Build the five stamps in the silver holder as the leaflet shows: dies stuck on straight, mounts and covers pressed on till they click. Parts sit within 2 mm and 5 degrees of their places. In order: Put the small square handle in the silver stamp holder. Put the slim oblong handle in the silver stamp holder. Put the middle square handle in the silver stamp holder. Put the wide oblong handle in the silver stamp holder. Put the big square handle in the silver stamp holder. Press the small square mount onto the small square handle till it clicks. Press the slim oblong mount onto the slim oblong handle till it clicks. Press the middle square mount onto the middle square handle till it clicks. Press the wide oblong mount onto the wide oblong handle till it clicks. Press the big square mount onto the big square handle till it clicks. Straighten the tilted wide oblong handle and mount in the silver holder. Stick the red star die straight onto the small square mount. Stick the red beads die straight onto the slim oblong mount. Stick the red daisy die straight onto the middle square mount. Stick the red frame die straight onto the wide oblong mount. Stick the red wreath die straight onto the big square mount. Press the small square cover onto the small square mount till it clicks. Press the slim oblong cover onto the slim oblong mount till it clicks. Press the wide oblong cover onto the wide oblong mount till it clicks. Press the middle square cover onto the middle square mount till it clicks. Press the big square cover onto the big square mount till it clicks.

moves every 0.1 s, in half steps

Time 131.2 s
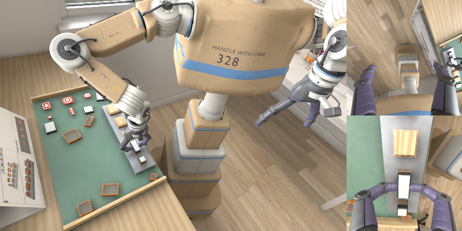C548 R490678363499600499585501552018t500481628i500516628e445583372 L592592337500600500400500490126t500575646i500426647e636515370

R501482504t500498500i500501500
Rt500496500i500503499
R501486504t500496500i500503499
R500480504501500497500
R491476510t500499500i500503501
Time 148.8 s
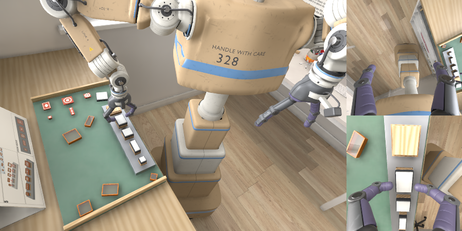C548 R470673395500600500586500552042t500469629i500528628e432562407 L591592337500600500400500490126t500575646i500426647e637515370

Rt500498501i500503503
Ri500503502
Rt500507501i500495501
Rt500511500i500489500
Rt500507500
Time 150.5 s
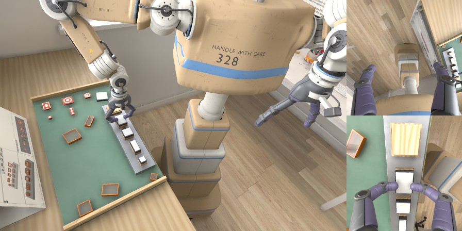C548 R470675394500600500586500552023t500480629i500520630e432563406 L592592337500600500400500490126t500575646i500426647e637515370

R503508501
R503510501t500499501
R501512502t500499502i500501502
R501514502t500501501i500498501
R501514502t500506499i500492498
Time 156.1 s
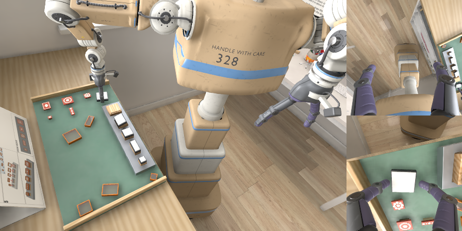C548 R439683437500600500530500405062t500461639i500539640e432566408 L591592337500600500400500490126t500575646i500426647e637515370

R501508504500500500500t500501498i500498497
R501508504t500505500i500492499
R501510502t500515497i500477495
R502510499t500523493i500467489
Rt500524492i500467487
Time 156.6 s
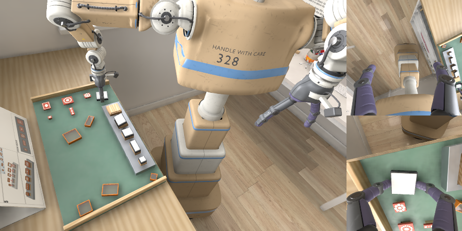C548 R439684438499600501530501405049t500465638i500531638e432568407 L592592337500600500400500490126t500575646i500426647e636515370

Rt500522492i500472489
Rt500521492i500473489
hold
R504502494t500522491i500474488
R504494494497498499500
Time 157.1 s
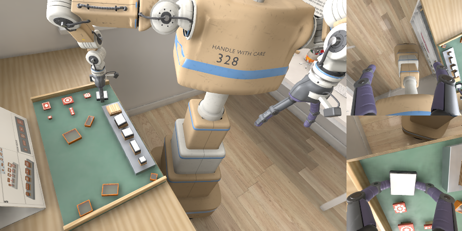C548 R439684438499600501530501405048t500464636i500529636e432568407 L591592337500600500400500490126t500575646i500426647e636515370

R506486493497488499500e499488498 Le498500501
R509478494497478499500e499482496
R512474493500470500500i500473487e499476498
R516474485500464500500e500472496
R517476483500460500500e501470497
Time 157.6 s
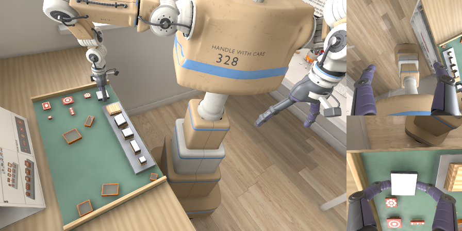C548 R441680435500600500549500413048t500466635i500531636e432563407 L592592337500600500400500490126t500575646i500426647e637515370

R517478483500460500500
R516480481500460500500
R517480483499462498500
R519482482497462499500
R519484484500462500500
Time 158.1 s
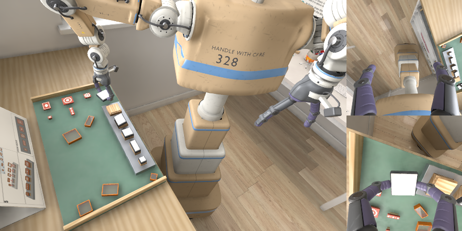C548 R445675429500600500576500436048t500466635i500531636e432556407 L591592337500600500400500490126t500575646i500426647e636515370

R517486483500460500500
R517488483500460500500
R518488480500460500500
R519490482500462500500
R519492482499462498500
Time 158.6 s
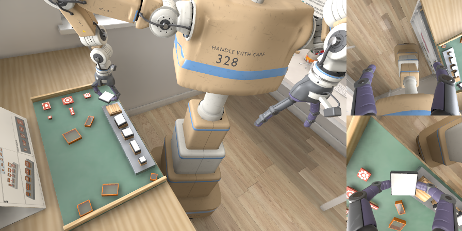C548 R449673424500600500594500467048t500466635i500531636e433552406 L591592337500600500400500490126t500575646i500426647e636515370

R517494483498462501500
R517494483500462500500
R517496483500462500500
R519496482500460500500
R519498482500460500500
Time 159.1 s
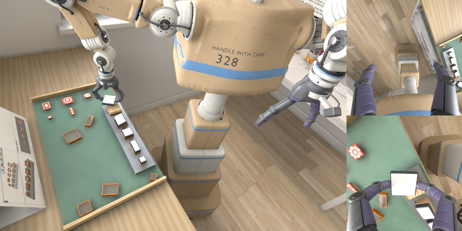C548 R453672419500600500600500502048t500466635i500531636e433551405 L591592337500600500400500490126t500575646i500426647e636515370

R519498482500462500500
R517500483500462500500
R517500483500462500500
R517500484500462500500
R514502488500462500500
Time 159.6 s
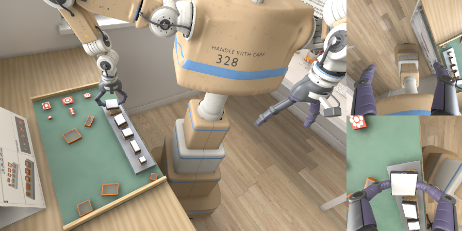C548 R457673413500600500593500536048t500466635i500531636e433552405 L591592337500600500400500490126t500575646i500426647e636515370

R512502491498466501500
R507502495500478500500
R504502499500488500500
hold
hold
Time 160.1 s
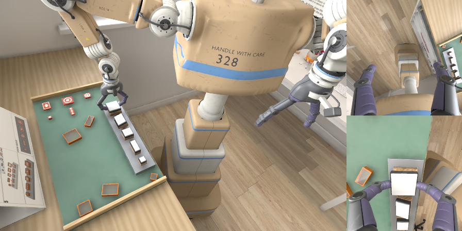C548 R459674412500600500585500553048t500466635i500531636e433553404 L591592337500600500400500490126t500575646i500426647e636515370

R501498504
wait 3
Rt500525490i500465482
Rt500526489i500464480
Rt500526487i500464478
hold
hold
R503500503
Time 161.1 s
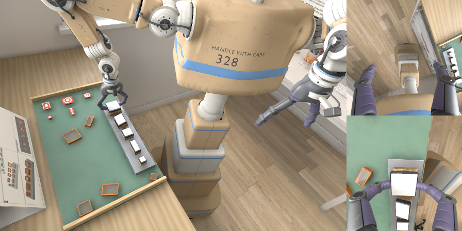C548 R459674412500600500585500552048t500467635i500531635e433553404 L591592337500600500400500490126t500575646i500426647e636515370

R506504504
R506506504
R503508503
R501510504
R503512503
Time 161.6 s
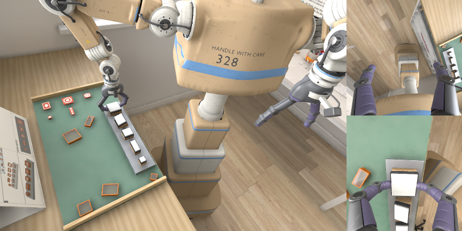C548 R459676412500600500585500552047t500467634i500531634e432556404 L591592337500600500400500490126t500575646i500426647e636515370

R503510503
R501512502t500525490i500465482
R501514502
R501514502
hold
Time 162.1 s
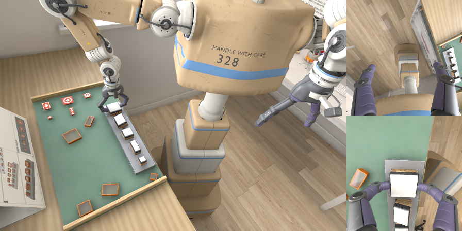C548 R459678412499600500585500552047t500467633i500531632e432558404 L592592337500600500400500490126t500575646i500426647e636515370

hold
hold
hold
R501500502t500513497i500481495
R503490501t500500499i500499501
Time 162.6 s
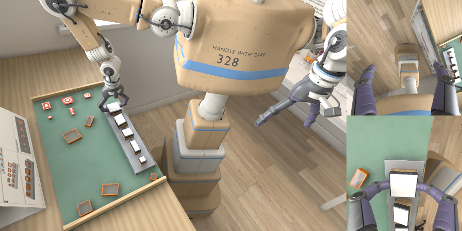C548 R459677412499600500585501552048t500466633i500531633e432558404 L592592337500600500400500490126t500575646i500426647e636515370

R503490501t500498503i500501504
R503492501t500496505i500502506
R501490502t500494508i500505509
R503486501t500495505i500507508
R509480494501500497500t500498502i500506504
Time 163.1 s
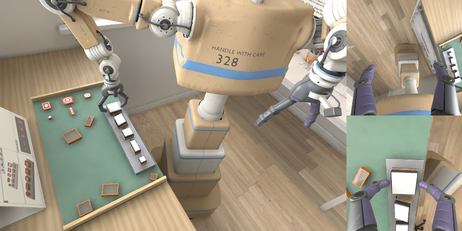C548 R459675412500600500585500552063t500459641i500539643e432555404 L592592337500600500400500490126t500575646i500426647e637515370

R514480481503500492500i500502500
R521482466506500489500
R527488455509500484500t500502497i500497494
R530492447512500480500t500506496i500496500
R530498445513500480500t500513495i500486499
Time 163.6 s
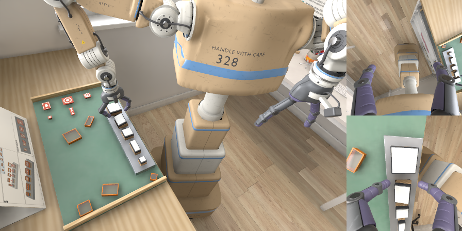C548 R466672401513599507584485552056t500464637i500537640e433552403 L592592337500600500400500490126t500575646i500426647e636515370

R525502454512500482500t500503496i500497495
R519502467509500486500t500505500i500490496
R512502480506500489500t500492503i500504495
R507502491503500492500t500498498i500502494
Rt500499495
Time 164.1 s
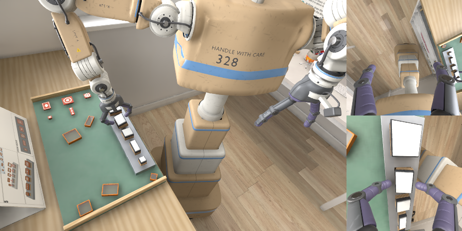C548 R469673394524596513582473550049t500465636i500531633e432557402 L591592337500600500400500490126t500575646i500426647e637515370

Rt500508495i500492497
Rt500517493i500478491
Rt500501499i500499499
Rt500494499i500508500
Rt500490501i500515504
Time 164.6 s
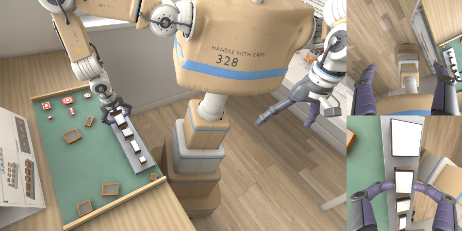C548 R469673394524596513582473551041t500470631i500527630e432557402 L591592337500600500400500490126t500575646i500426647e637515370

hold
Ri500503501
R501498504
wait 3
R503504503
R504512505503498501500
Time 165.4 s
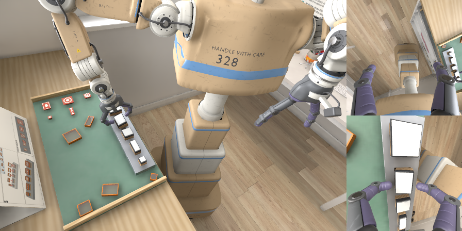C548 R469674394524596513582473551048t500467630i500532631e432557402 L591592337500600500400500490126t500575646i500426647e637515370

R505514507
R504510505500500500500
R504506505
hold
R503500503
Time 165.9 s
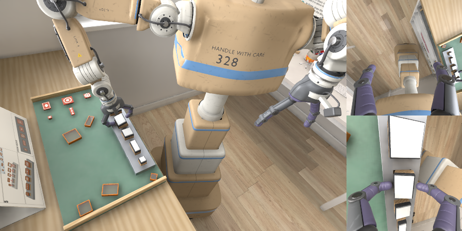C548 R470677395524596514582472551048t500467630i500532631e432560401 L591592337500600500400500490126t500575646i500426647e637515370

hold
Rt500505499i500495499
hold
Rt500504500
Rt500506500i500495500
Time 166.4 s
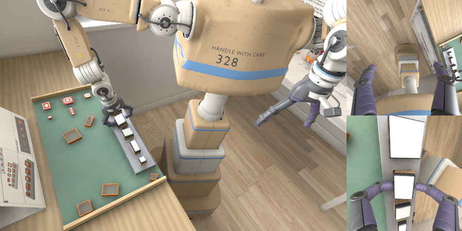C548 R470677395523596514582472551040t500471630i500528631e432561401 L591592337500600500400500490126t500575646i500426647e637515370

Ri500495500
Rt500501500i500498500
Rt500505498i500490496
Rt500511494i500481490
Rt500517491i500474485
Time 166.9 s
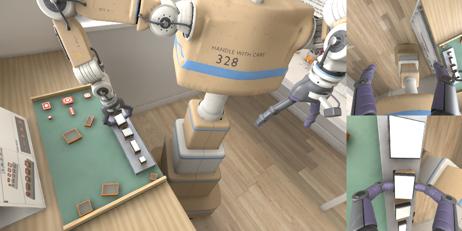C548 R470677395523596514582472551035t500474630i500525630e432561401 L591592337500600500400500490126t500575646i500426647e637515370

Rt500516492i500476487
R501496502497500503500t500517492i500475487
R503494503495500509500
R504490505491500514500
R506488504488500520500
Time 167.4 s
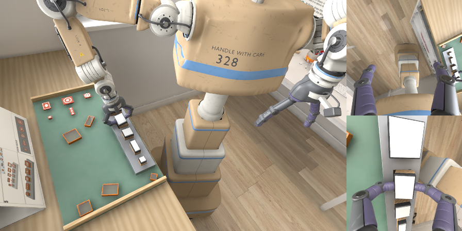C548 R470677395518598511583479552033t500475630i500525630e432560401 L591592337500600500400500490126t500575646i500426647e637515370

R506488504487500522500
R503490503487500522500
R503492501488500518500
R503494501492500512500
R501494504495500509500
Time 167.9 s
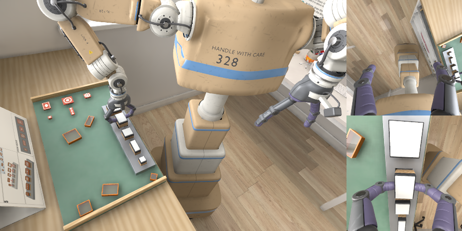C548 R470675395502600501585498553033t500475630i500525630e432561401 L591592337500600500400500490126t500575646i500426647e636515370

R501496504
hold
hold
R501498502
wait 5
R501498502
R500500500
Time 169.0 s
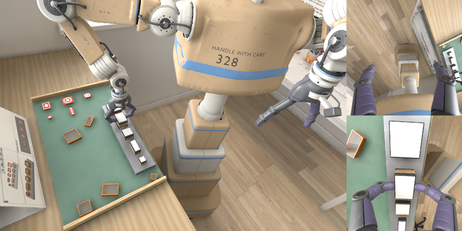C548 R470675395500600500585500553033t500475630i500525630e432562401 L591592337500600500400500490126t500575646i500426647e637515370

R501502502
R501502502
R501504504
R503504501
R503506501
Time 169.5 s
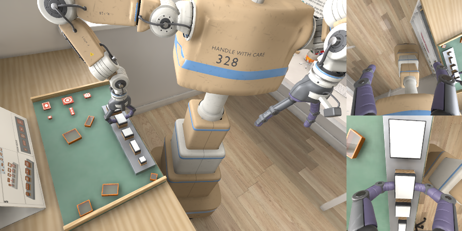C548 R470677395500600500585500553033t500475630i500525630e432563401 L591592337500600500400500490126t500575646i500426647e637515370

R501506502
R501506504
R503504503
R503502501
R501500502
